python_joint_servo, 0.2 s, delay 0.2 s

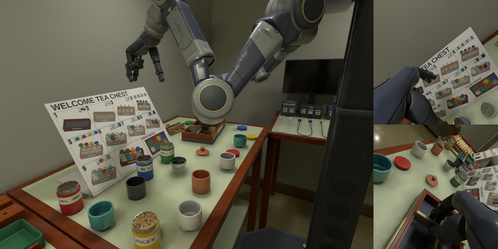R joints 40 54 -95 79 92 -59 -68, 431 -42 58, 1 5 -100, -14 99 5, 1, tips 15 39 124, 24 55 125, 6 55 125, -10 43 56, -22 42 51. L joints 50 51 -34 110 39 -109 11, 480 309 323, 0 0 -100, -100 0 0, 96, tips 15 12 123, 23 -106 124, 6 -106 125, -10 -40 66, -21 -39 60. Torso joints 677. Base. Camera 41 809 368, 48 -82 -30, -87 -50 -3
right.servo_j([0.693, 0.943, -1.650, 1.376, 1.605, -1.029, -1.194])
right.gripper.move(0.001)
right.move_thumb(0.015, 0.039, 0.124)
right.move_index(0.024, 0.055, 0.125)
right.move_middle(0.006, 0.055, 0.125)
right.move_ring(-0.010, 0.043, 0.056)
right.move_little(-0.022, 0.042, 0.051)
left.servo_j([0.868, 0.897, -0.596, 1.924, 0.682, -1.910, 0.190])
left.gripper.move(0.096)
left.move_thumb(0.015, 0.012, 0.123)
left.move_index(0.023, -0.106, 0.124)
left.move_middle(0.006, -0.106, 0.125)
left.move_ring(-0.010, -0.040, 0.066)
left.move_little(-0.021, -0.039, 0.060)
torso.move(0.677)
base.move(0.000, 0.000, 0.000)

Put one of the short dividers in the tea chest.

right.servo_j([0.688, 0.922, -1.653, 1.350, 1.600, -1.020, -1.218])
right.gripper.move(0.000)
right.move_thumb(0.017, 0.057, 0.117)
right.move_index(0.022, 0.046, 0.122)
right.move_middle(0.006, 0.046, 0.121)
right.move_ring(-0.010, 0.042, 0.056)
left.move_middle(0.005, -0.106, 0.125)
left.move_ring(-0.010, -0.041, 0.066)
